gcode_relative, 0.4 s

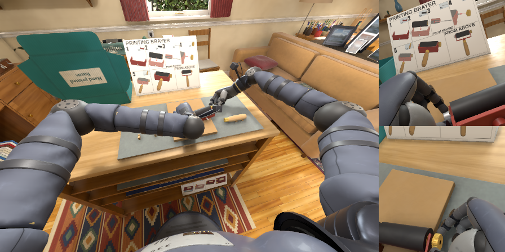R 594 -202 51, -49 62 -62, 87 28 -41, 8, tips 15 30 124, 16 64 125, 7 43 67, -10 40 59, -21 40 54. L 545 -75 54, 46 -22 -86, -86 -36 -36, 2, tips 16 -35 124, 17 -58 124, 7 -45 63, -11 -43 56, -22 -42 51. Head -8 49. Camera 115 -12 468, 66 -9 -75, -14 -99 0

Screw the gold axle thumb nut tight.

T1 G91 G1 X-0.1 Y-0.2 Z0.3 A-1.0 B2.8 C-0.2 S7.5
T1 M100 (thumb) -1.0 -14.3 4.6
T1 M100 (index) -1.4 15.9 4.4
T1 M100 (middle) 0.0 0.1 1.8
T1 M100 (ring) 0.1 -0.9 2.1
T2 G91 G1 X-1.3 Y-0.3 Z0.0 A1.6 B-4.0 C-0.3 S0.0
